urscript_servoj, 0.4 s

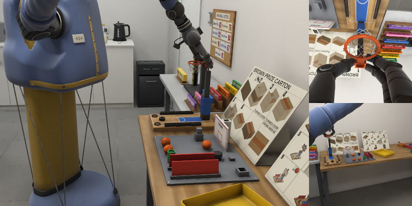R joints 120 27 -110 115 -50 -5 52, 784 75 275, 44 38 -81, -62 78 2, 24, tips 0 -24 176, 15 22 178, -15 22 178. Torso joints 606. Base. Camera 1294 -1224 534, -49 82 -31, 86 52 2
servoj([2.0915, 0.4730, -1.9130, 2.0080, -0.8762, -0.0923, 0.9060])
rq_move(215)
set_thumb([0.000, -0.024, 0.176])
set_index([0.015, 0.022, 0.178])
set_middle([-0.015, 0.022, 0.178])
set_torso([0.606])
set_base([0.000, 0.000, 0.0000])

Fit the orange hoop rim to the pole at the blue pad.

servoj([2.0770, 0.4733, -1.9174, 2.0121, -0.8711, -0.1095, 0.9021])
rq_move(239)
set_thumb([0.000, -0.007, 0.169])
set_index([0.015, 0.007, 0.173])
set_middle([-0.015, 0.008, 0.173])
